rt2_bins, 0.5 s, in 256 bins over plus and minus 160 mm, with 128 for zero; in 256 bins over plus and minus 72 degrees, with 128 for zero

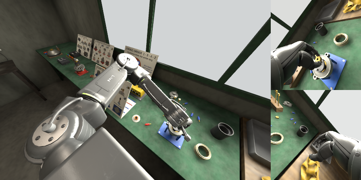R 452 -360 273, -1 0 -100, 99 17 -1, 31, tips 13 17 105, 20 61 105, 5 61 105, -9 34 55, -18 32 50. L 439 -11 161, 0 0 -100, -89 46 0, 13, tips 12 -27 104, 20 -53 105, 5 -52 105, -8 -35 48, -18 -34 43. Base. Camera 117 51 661, 55 45 -70, 64 -77 0

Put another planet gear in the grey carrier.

0 128 128 128 128 128 128 159 128 128 128 128 128 128 128 128 128 128 128 128 128 128 128 128 129 126 128 128 128 255 128 128 128 128 128 128 128 128 128 128 128 128 128 128 128 128 128 128
